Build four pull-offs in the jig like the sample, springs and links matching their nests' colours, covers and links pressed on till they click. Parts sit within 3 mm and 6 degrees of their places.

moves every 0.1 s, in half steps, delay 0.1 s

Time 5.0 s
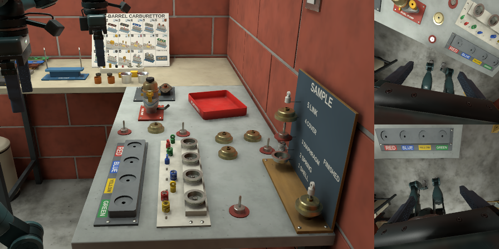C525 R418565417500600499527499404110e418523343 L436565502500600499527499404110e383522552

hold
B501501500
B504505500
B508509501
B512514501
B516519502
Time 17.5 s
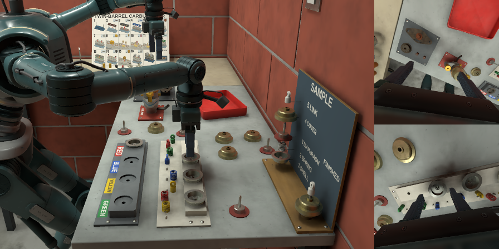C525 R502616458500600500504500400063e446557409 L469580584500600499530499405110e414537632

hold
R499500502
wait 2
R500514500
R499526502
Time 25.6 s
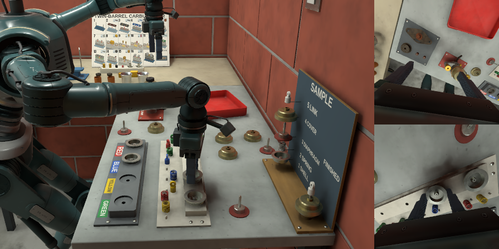C525 R503622435499600500487500401048e436559402 L469580583500600499530499405110e414537632

R493450500
R481442498
R454454495
R429476494
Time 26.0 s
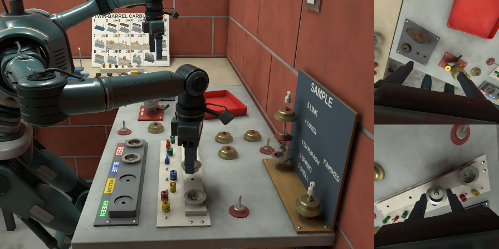C525 R500612435500600500487500401048e432558400 L469580584500600499530499405110e414537632

R409500491
R404514490500500500500
R409522491
R423524492
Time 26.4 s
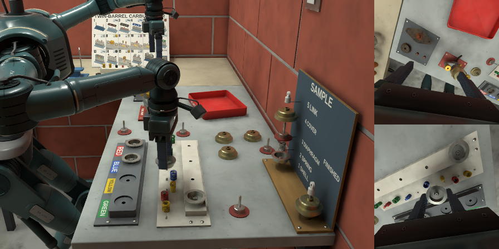C525 R482613434501600500487500401048e416561394 L469580583500600499530499405110e414537632

R446518494e452512491
R467512497e471510495
R486506499e488506499
Re497502500
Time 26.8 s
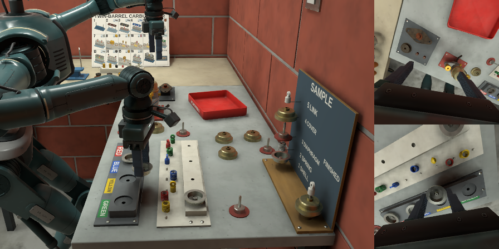C525 R472616433500600500487500401048e408563392 L469580583500600499530499405110e414537632

R500500500
hold
hold
R483500502
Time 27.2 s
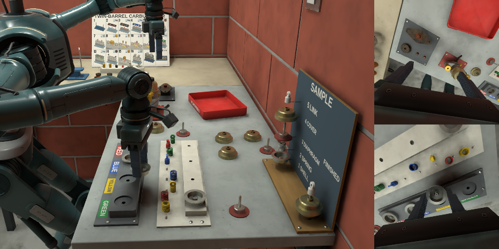C525 R471616433500600500487500401048e408563392 L469580583500600499530499405110e414537632

R468502503
R462504504
R468508503
R479510501
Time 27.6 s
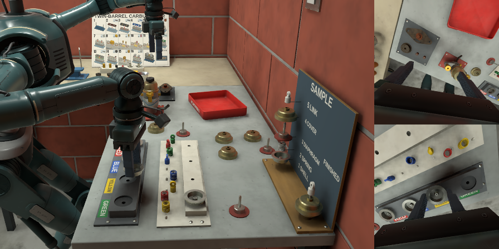C525 R465617434500600500487500401048e402564391 L469580583500600499530499405110e414537632

R489512502
R494516501
R497518500
R500518500
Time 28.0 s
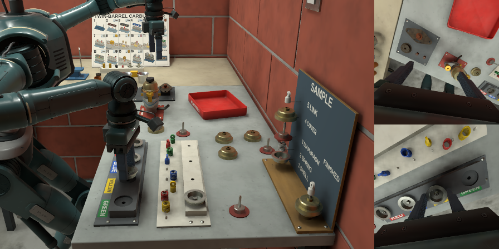C525 R463620434500600500487500401048e401563391 L469580583500600499530499405110e414537632

R502516501
hold
hold
hold
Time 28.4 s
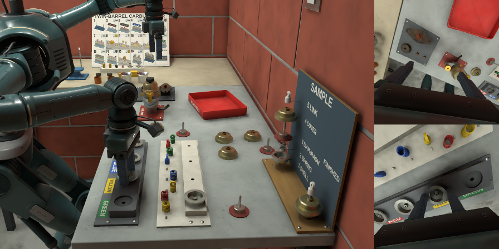C525 R463622434500600500487500401048e401563391 L469580583500600499530499405110e414537632

R500500500498500499512
hold
hold
hold
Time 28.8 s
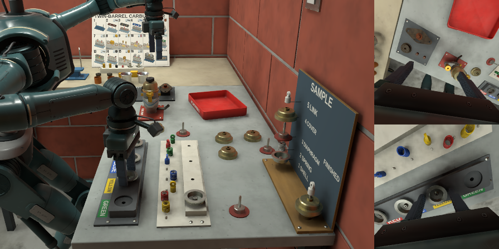C525 R463622434500600500487500401060e401563391 L469580583500600499530499405110e414537632

R500492500
R500480500500502500500
R508472496500504500503
R521472489502508501500
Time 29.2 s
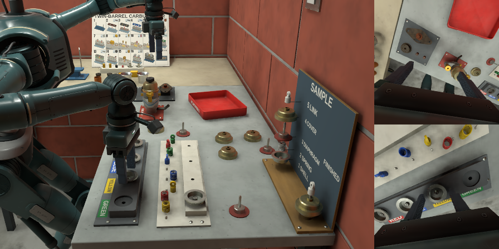C525 R464619434501600500486500401061e401563391 L469580583500600499530499405110e414537632

R544478478502512501500
R568490466500516500500
R585498461500520500500
R591500456500522500500
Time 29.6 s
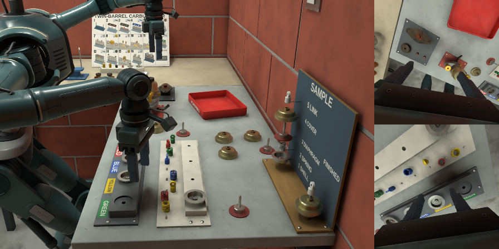C525 R476616427500600500475500403063e410562392 L469580583500600499530499405110e414537632

R594500456500522500500
R594500456498520499500
R587500458498520499500
R576500462498518499500
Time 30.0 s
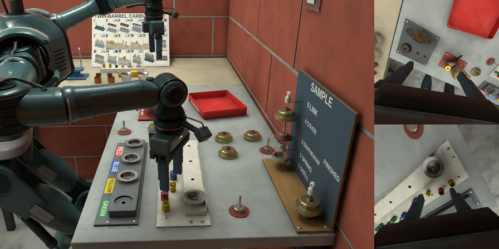C525 R495616418499600500461500408063e423560396 L469580583500600499530499405110e414537632

R560500470500514500500
R540500480500508500500
R523500490500504497500
hold
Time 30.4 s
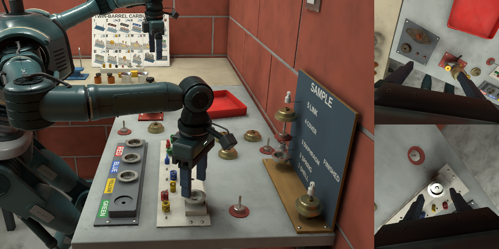C525 R504616413500600500454500411063e431559399 L469580583500600499530499405110e414537632

hold
hold
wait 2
R498514499
R498528499
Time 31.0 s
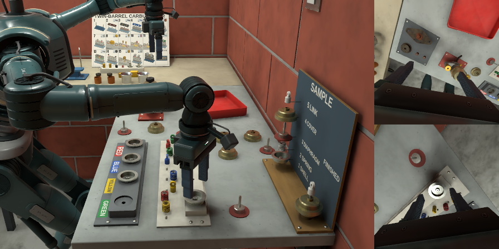C525 R504616413501600500454500411063e430559399 L469580583500600499530499405110e414537632

R497534498
R498528499500502500476
R498516499
R500506500
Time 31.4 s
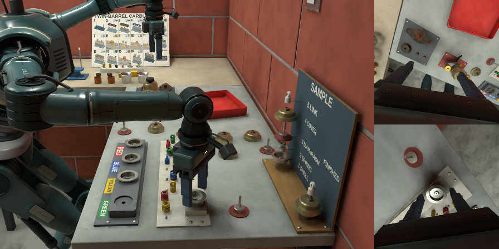C525 R504622413500600500453500412057e430560399 L469580583500600499530499405110e414537632

R500502500
hold
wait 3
R500488500
R497470500500496500500
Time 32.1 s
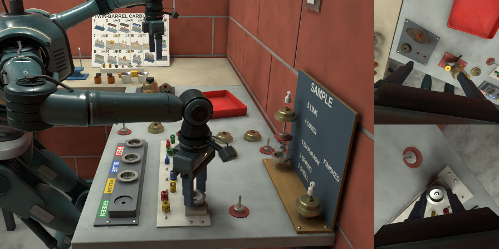C525 R504622413500600500453500412049e430560399 L469580583500600499530499405110e414537632

R491450498500490500500
R481440498500484500500
R456454495499480502500
R429476494499478502500
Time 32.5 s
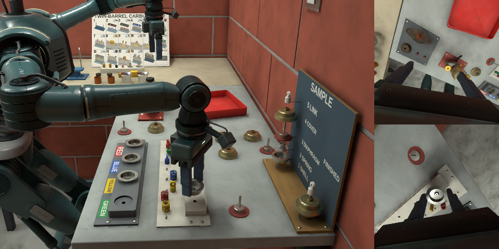C525 R501612413500600500461500408049e426559397 L469580583500600499530499405110e414537632

R409500491500476500500e416518471 Le500500500
R402512491500476500500e407524474
R409520491502476501500e415524483
R423522492500480503500
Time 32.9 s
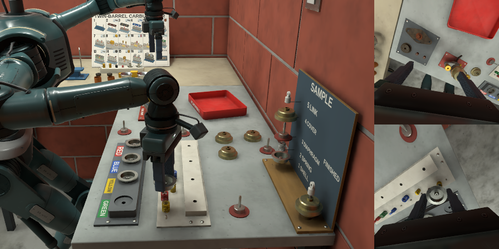C525 R482612411501600499477500403049e408563392 L469580583500600499530499405110e414537632

R446520494500486500500
R467512497500492500500
R484504498500496500500
hold
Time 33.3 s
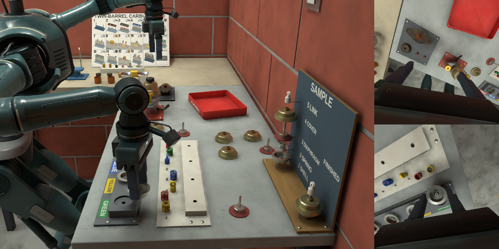C525 R472616410500600500486500401049e399565391 L469580583500600499530499405110e414537632

hold
hold
hold
R484502501
R468502503
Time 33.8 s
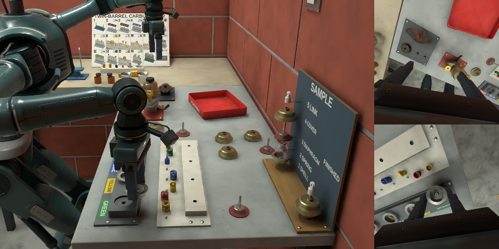C525 R471616410500600500486500401049e398565391 L469580583500600499530499405110e414537632

R462504504
R469508504
R480512503
R489512502e493510502
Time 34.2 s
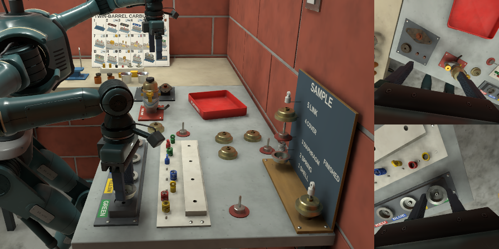C525 R465617411500600500486500401049e392565391 L469580583500600499530499405110e414537632

R494516501
R497518500
R500520500
R500516500
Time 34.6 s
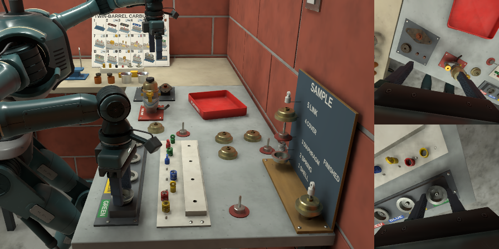C525 R464621411500600500486500401049e391566392 L469580583500600499530499405110e414537632

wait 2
R500500500
hold
R500500500499500502511
hold
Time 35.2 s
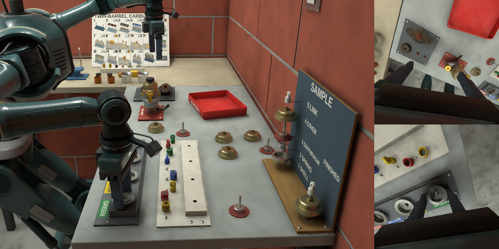C525 R464622411500600500486500401049e391566392 L469580583500600499530499405110e414537632

hold
hold
R500498500
R500488500500502500500
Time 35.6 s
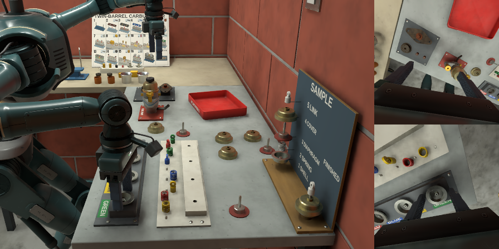C525 R464622411500600499486499401060e392566392 L469580583500600499530499405110e414537632

R503476500500504500471
R514472498501512498500
R527476498500522500500
R542488497500530500500
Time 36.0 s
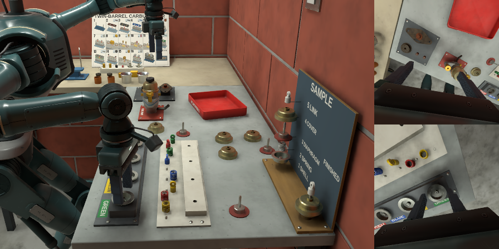C525 R466617411500600500480500402042e394566391 L469580584500600499530499405110e414537632

R552500497502534501500
R558506496502534501500
R558506496500534500500
R558504496500532500500
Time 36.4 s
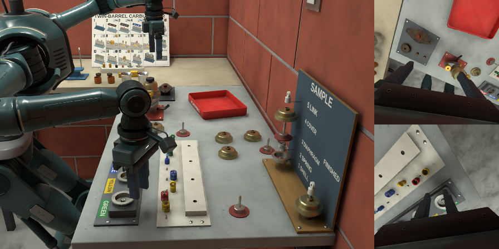C525 R477617410499600500458500409031e406563392 L469580583500600499530499405110e414537632

R554504496500532500500
R542504497501524498500
R527502498500516497500
R514500498498508499500
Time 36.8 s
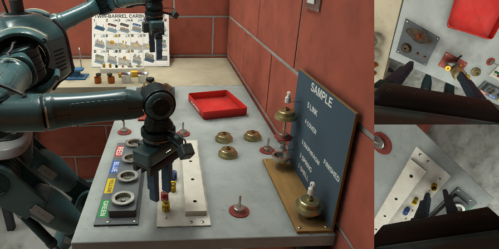C525 R486618409500600500441500420031e414561393 L469580583500600499530499405110e414537632

hold
hold
hold
hold
R500514500
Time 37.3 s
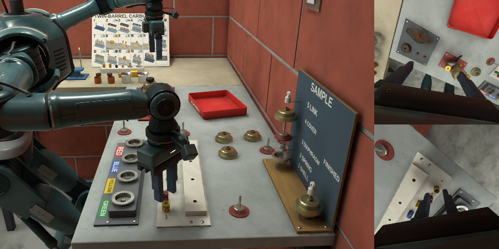C525 R488618409500600499439499421031e414561393 L469580583500600499530499405110e414537632

R500526500
R500530500
R500524500500500500478
R500516500
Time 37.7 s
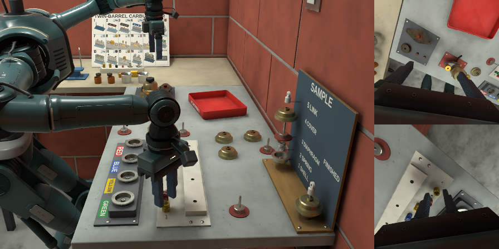C525 R488623409500600499439499421029e415561393 L469580583500600499530499405110e414537632

R500508500
hold
hold
R499486502502498501500
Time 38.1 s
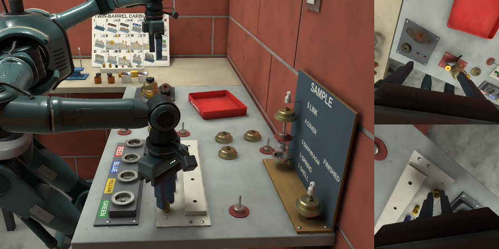C525 R488624409500600499439499421017e415561393 L469580584500600499530499405110e414537632

R496468505500494500500
R485454516501488498500e486508499
R470454533500480500500e482512497
R453470555500474500500
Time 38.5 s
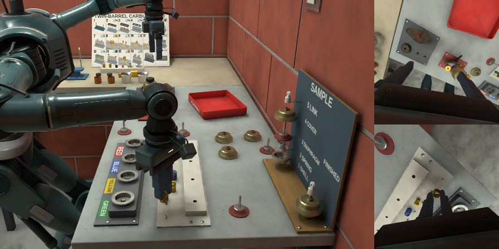C525 R485616413500600500446500416017e412563393 L469580584500600499530499405110e414537632

R440488572500470500500
R435498576500470500500
R442500569500474503500
R458502551500480503500
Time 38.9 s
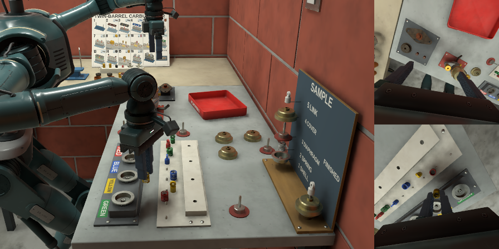C525 R473614427500600499464500407017e407563392 L469580583500600499530499405110e414537632

R473502532502488501500
R486500515
R496500505500498500500
hold
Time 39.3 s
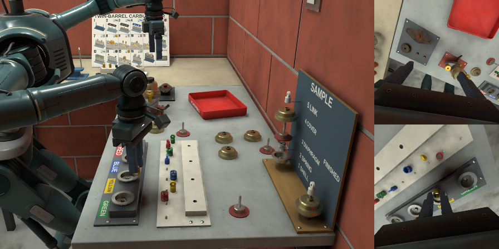C525 R469615432500600500469500405017e406563392 L469580583500600499530499405110e414537632

hold
hold
R488500503
R477502507
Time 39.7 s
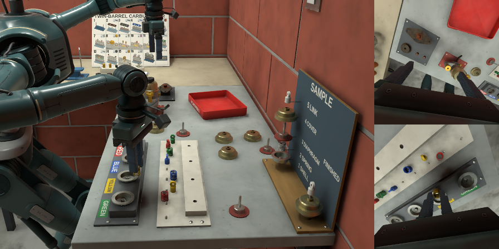C525 R468615432500600500470500405017e405563392 L469580583500600499530499405110e414537632

R474506508
R478508506e481510498
R485512506
R492512504
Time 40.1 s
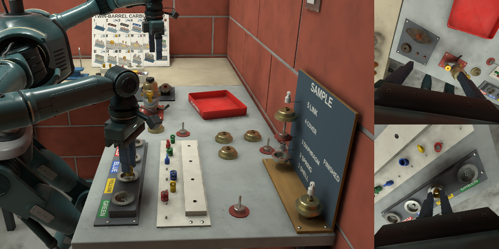C525 R464616434500600500469500405017e402565392 L469580583500600499530499405110e414537632

R496514502
R498514499
R500514500
R500510500
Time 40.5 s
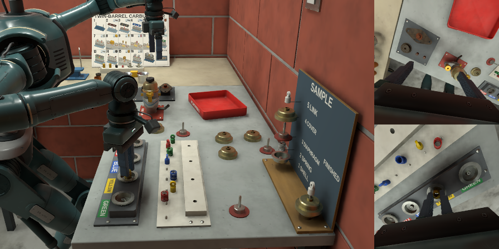C525 R463619434500600500469500405017e401565391 L469580583500600499530499405110e414537632

R500506500
hold
hold
R500500500
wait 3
